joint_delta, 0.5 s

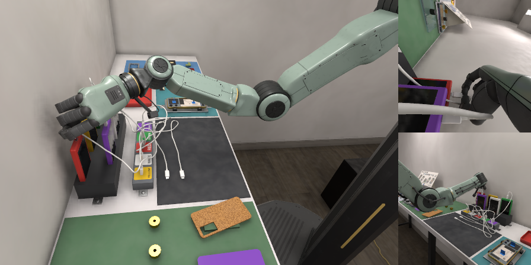R joints -44 40 70 57 -48 -112, 585 676 197, 61 67 -43, -60 74 30, 0, tips 23 50 128, 29 62 129, 8 54 76, -14 51 68. Torso joints 623. Base. Camera 107 832 532, 44 -66 -61, -79 -61 9

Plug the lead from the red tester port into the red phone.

R499502497501501499501t501511493i498490494m500499501r500499500 B500500500
